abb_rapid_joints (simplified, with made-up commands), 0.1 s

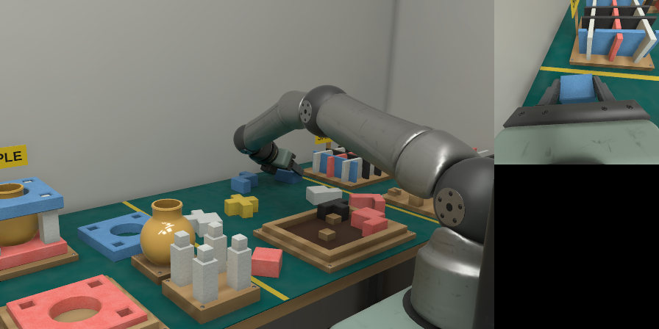R joints 15 76 3 41 -70 56 -78, 772 -363 34, 17 -83 -53, -98 -20 1, 64. Torso joints 470. Base. Camera -258 638 440, 75 -61 -27, -63 -78 2
MoveAbsJ [15.3,75.5,2.7,40.8,-70.3,56.3,-78.5], v10, fine, tool0;
g_MoveTo 63.6;
Set_torso [470.5];
Set_base [0.0,0.0,0.0];

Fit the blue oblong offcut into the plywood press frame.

MoveAbsJ [14.4,72.5,2.2,44.8,-69.1,59.9,-75.5], v200, fine, tool0;
g_MoveTo 60.6;
Set_base [0.0,-0.2,0.0];
